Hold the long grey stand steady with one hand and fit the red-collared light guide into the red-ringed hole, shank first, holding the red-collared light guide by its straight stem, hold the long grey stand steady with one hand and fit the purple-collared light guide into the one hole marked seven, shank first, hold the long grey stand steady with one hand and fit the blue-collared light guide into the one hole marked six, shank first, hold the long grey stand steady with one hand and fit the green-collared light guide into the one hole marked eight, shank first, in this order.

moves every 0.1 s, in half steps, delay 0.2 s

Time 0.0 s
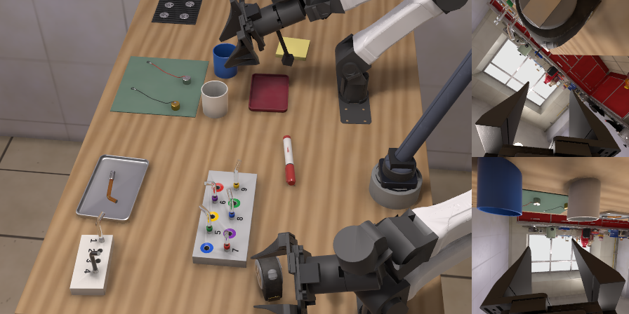C546 R487727553409541492517519403075 L503727402404526512503551414075

hold
R497496490495498496500 L496492505491502501500
R491488473488494488500 L490478511477506504500
R483474456482490481500 L482454525465510507500
R477460442477488477500 L473430537458510508500
R477458437475486473500 L469420546458510508500
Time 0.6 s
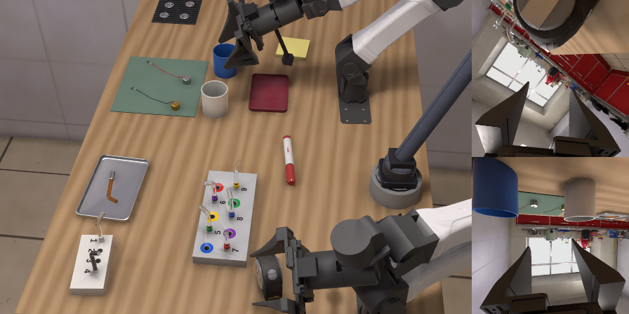C546 R486726550413547487521512403075 L501725405404527512500541409075

R481464432473486470500 L468422547459510510500
R484472433473488470500 L473438537461510509500
R484478430474488469460 L480454528460510507500
R486486429475490466460 L487466517443514510500
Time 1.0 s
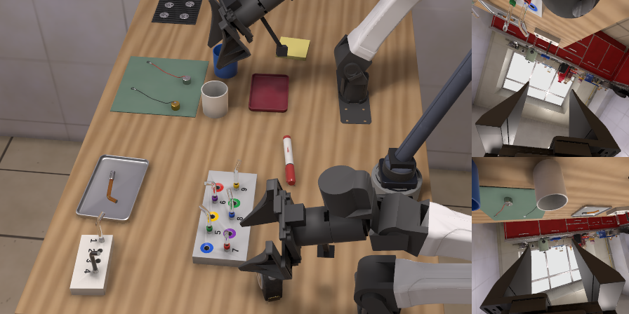C546 R482719538424559472529492405075 L496713413404526512492516402075

R489494427474490464460 L492476510416524515460
R492502428476490463460 L496486505418528511460
R493504430477492465465 L497494507450528497462
R492506428478494462500 L494500510476528486500
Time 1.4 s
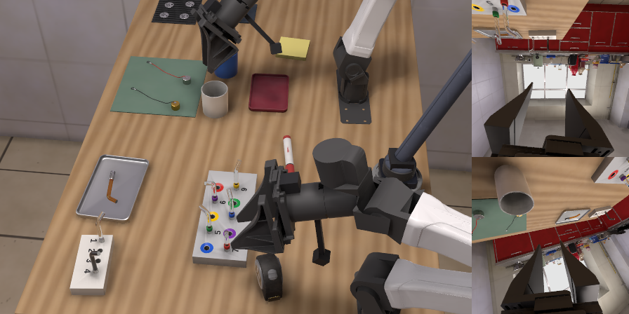C546 R479718526440568458530471409035 L495711415405527512480471406039

R496506426479494461500 L494502510489530481500
R497508425481494460500 L494506510489530478500
R498508427484496461500 L494506510489530478500
R502510429484496458500 L494506513489532478500
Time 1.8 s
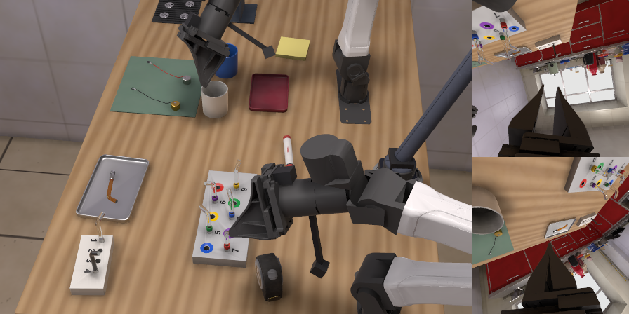C546 R478720513459575447524453415000 L494712417412539526459463416024

R503512431484496458500 L494506510489532478500
R508516430486498457500 L494506510489530478500
R509518429487498459500 L495504512489530478500
R510522422490498459500 L495506512491532477500
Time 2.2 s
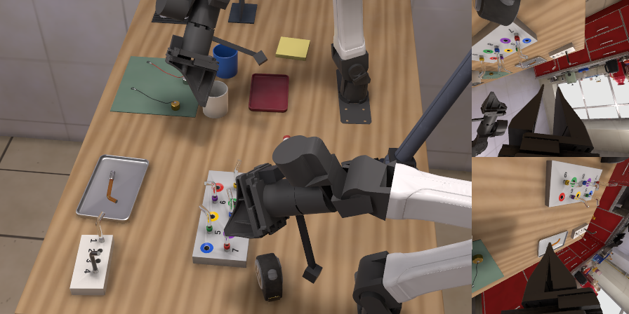C546 R479722500480577440512441420000 L493715419425554539439465429024

R508526419490498464500 L493506511491532477500
R503528426494500474500 L493506511489530478500
R496524446497500488500 L494506513491530480500
R492514467 L496506514491532480500
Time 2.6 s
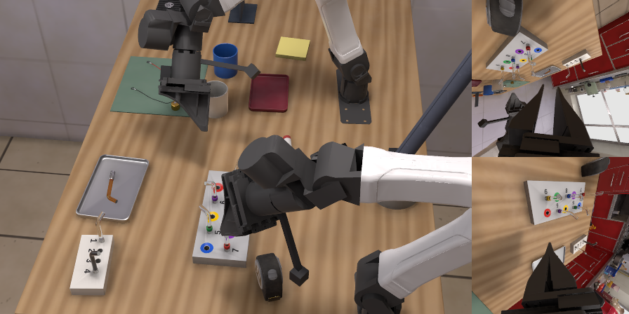C546 R480726488496577436500436423000 L492717421441565547423471443024

R491508480 L496506516491534477500
R494504490 L494506517491532477500
L494508517492532479500
L496508516491532480500
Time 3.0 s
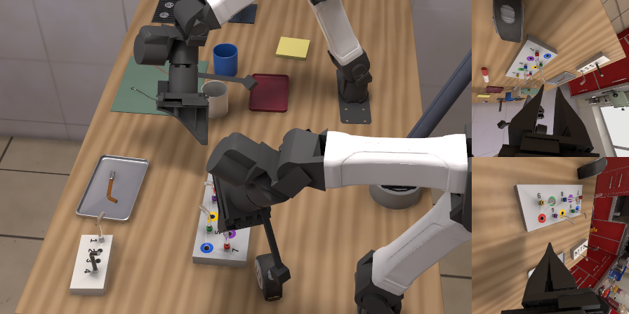C546 R480728483498577436498436423000 L491719424461576552410480462024

L495510519491532480500
L495510524489530478500
L495514524489530478500
L494514525491524485500
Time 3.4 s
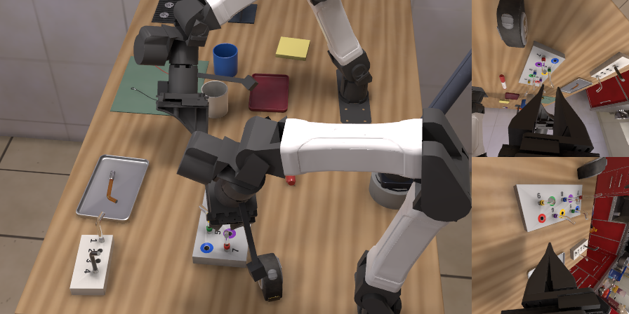C546 R480728483498577436498436423000 L490721427484584552402492483024

L490514527495514491500
L492508521498508497500
L494504513
hold
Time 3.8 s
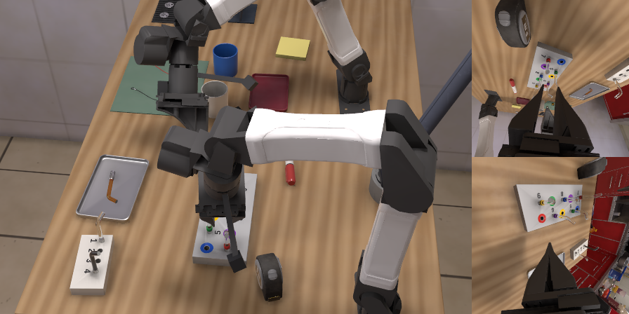C546 R480728483498577436498436423000 L489724431496587550400499494024

hold
R496504493 L496500505
R501514495499502498500 L507506517506500499500
R509530495498502497500 L519516528511500498500
R514554496496502493500 L524544528511500496500
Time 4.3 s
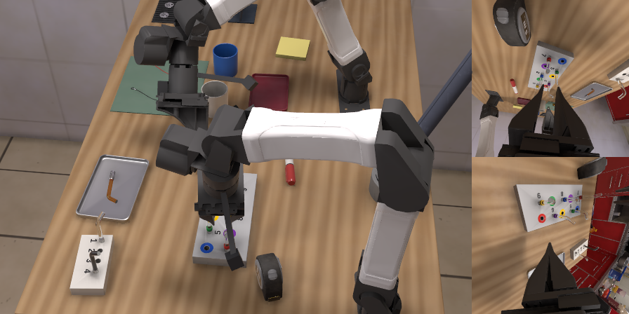C546 R480728483498577436498436424000 L489724432497587550400500495024

R519568496495504491500 L520568518507500496500
R516568495495504491500 L511578510
R511564496496504493500 L506574506503500498500
R509554495496502493500 L505562504
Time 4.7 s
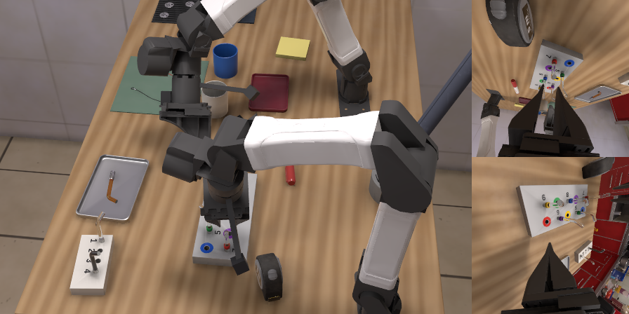C546 R481737483499575434495434425000 L492733435499584554400502495024

R510542497 L507548503
R509528495 L507532503
L507518503
L507510503501500497500
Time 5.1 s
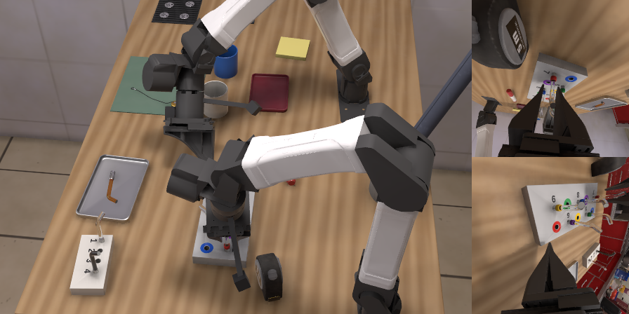C546 R482745483499574433493433426000 L492742436498584555400502495024

hold
L504506502
hold
L502504503
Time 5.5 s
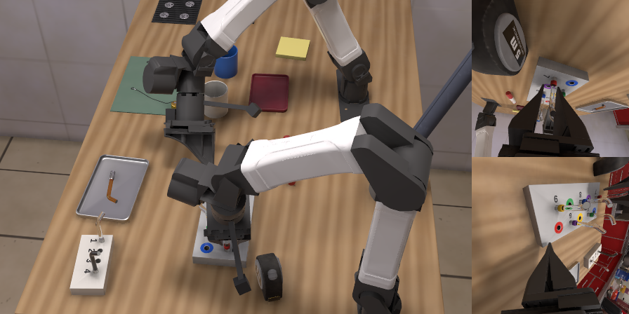C546 R482746483499574433493433426000 L492744436499584555400502495024

R504516500 L493500500500498500500
R504522500 L484496496499496503500
R506526499500500496500 L483496499499496503500
R508530505502500496500
R511546514510500494500
R517564525518500492500
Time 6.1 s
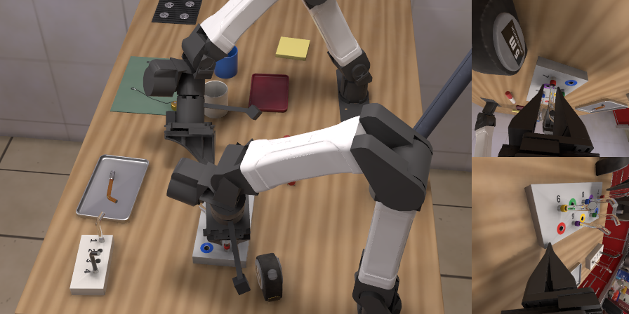C546 R482748483499575433492434426000 L492744435498584555400502494024

R518566527520502491500
R520566525519500489500
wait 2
L493496500501498502483
L497496502501500502500
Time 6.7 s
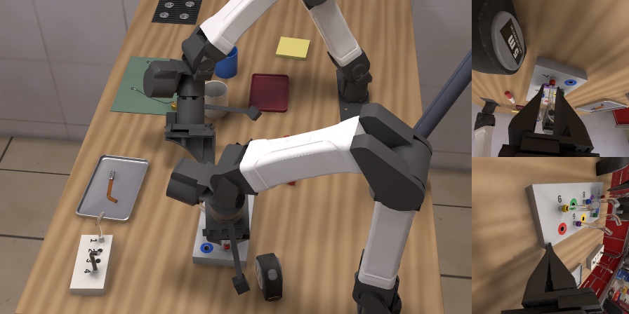C546 R482748483499575433492434426000 L492744435498584555400502494024

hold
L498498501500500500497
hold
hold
